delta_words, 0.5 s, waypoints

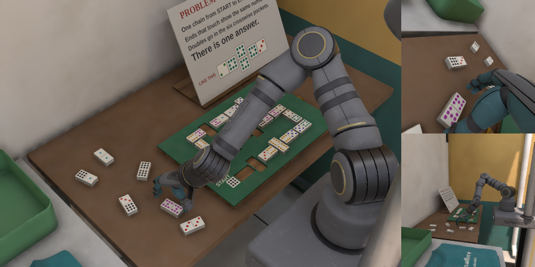R -71 980 759, 0 100 0, -82 0 57, 72, tips 13 -3 105, 18 82 106, 4 81 105. Base. Camera 1017, 0 70 71, 100 0 0

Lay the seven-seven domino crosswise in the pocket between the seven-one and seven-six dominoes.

R down 21 close 23t500512500i500488500m500487500 B500500500
